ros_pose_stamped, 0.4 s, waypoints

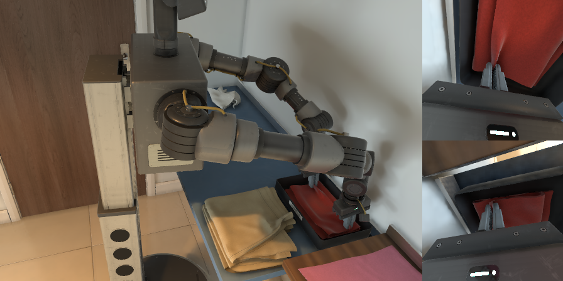R 649 -177 35, 19 3 -98, -97 -14 -19, 4. L 616 39 35, 19 3 -98, -97 -14 -19, 6. Base. Camera -15 -912 924, 18 81 -56, 98 -18 5
right_pose: {position: {x: 0.6488, y: -0.1771, z: 0.0352}, orientation: {x: -0.753, y: 0.651, z: -0.060, w: 0.073}}
right_gripper: {position: 0.0041}
left_pose: {position: {x: 0.6162, y: 0.0392, z: 0.0351}, orientation: {x: -0.753, y: 0.652, z: -0.062, w: 0.071}}
left_gripper: {position: 0.0057}
base: {forward: 0.0000, left: 0.0000, turn_left: 0.000}

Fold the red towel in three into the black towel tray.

right_pose: {position: {x: 0.6550, y: -0.1763, z: 0.0372}, orientation: {x: -0.753, y: 0.651, z: -0.060, w: 0.072}}
right_gripper: {position: 0.0241}
left_pose: {position: {x: 0.6225, y: 0.0401, z: 0.0371}, orientation: {x: -0.753, y: 0.652, z: -0.062, w: 0.071}}
left_gripper: {position: 0.0209}
